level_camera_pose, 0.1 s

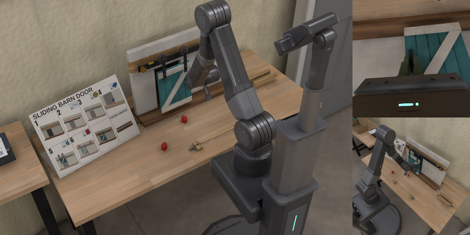R 10 1274 1620, -36 71 61, -86 1 -51, 10. Base. Camera 1430, -3 67 74, 100 4 0
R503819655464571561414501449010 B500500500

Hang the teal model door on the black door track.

R503818655463570561414499449000
